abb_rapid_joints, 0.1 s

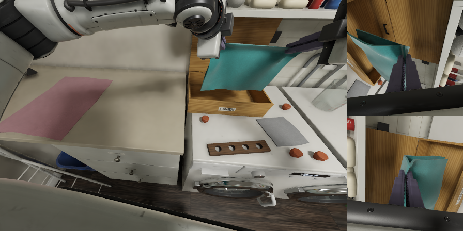R joints 121 63 -103 108 68 -56 -42, 628 -292 337, 85 9 -53, -52 -6 -85, 5. L joints 108 19 -88 99 53 -64 -7, 607 -64 341, 80 -37 -48, 53 6 85, 5. Torso joints 366. Base. Camera 146 14 481, 64 12 -76, 18 -98 0
T_ROB_R: MoveAbsJ [120.8,63.2,-102.8,107.9,67.6,-55.6,-42.2], vmax, fine, tool0;
T_ROB_R: g_MoveTo 4.6;
T_ROB_L: MoveAbsJ [107.7,18.8,-87.7,98.7,53.2,-63.7,-6.5], vmax, fine, tool0;
T_ROB_L: g_MoveTo 4.6;
Set_torso [365.5];
Set_base [0.0,0.0,0.0];

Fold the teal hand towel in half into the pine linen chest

T_ROB_R: MoveAbsJ [120.7,63.2,-102.8,107.9,67.6,-55.7,-42.2], vmax, fine, tool0;
T_ROB_R: g_MoveTo 0.0;
T_ROB_L: MoveAbsJ [107.6,18.9,-87.7,98.7,53.1,-63.7,-6.5], vmax, fine, tool0;
T_ROB_L: g_MoveTo 0.0;
